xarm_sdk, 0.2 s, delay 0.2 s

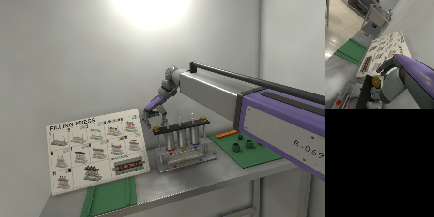R 746 309 1071, 0 0 -100, 17 98 0, 42, tips 15 19 122, 23 76 123, 6 76 123, -9 32 78, -18 32 70. Base. Camera 8 356 1366, 95 -12 -29, -16 -98 -14
arm.set_servo_cartesian([745.8, 308.9, 1071.0, -180.0, -0.1, 170.1])
arm.set_gripper_position(387)
arm.move_thumb(15.0, 18.9, 121.8)
arm.move_index(23.5, 76.1, 122.9)
arm.move_middle(5.9, 76.5, 122.9)
arm.move_ring(-8.5, 31.8, 78.3)
arm.move_little(-18.0, 32.4, 70.4)
base.move(0.0, 0.0, 0.0)

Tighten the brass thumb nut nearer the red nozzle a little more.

arm.set_servo_cartesian([745.9, 309.0, 1055.8, -180.0, -0.1, 169.8])
arm.set_gripper_position(384)
arm.move_thumb(15.2, 18.7, 121.8)
arm.move_index(23.4, 76.7, 122.8)
arm.move_middle(5.9, 76.4, 123.0)
arm.move_ring(-8.6, 30.9, 77.1)
arm.move_little(-17.7, 32.8, 71.0)
base.move(-0.1, -0.1, 0.0)
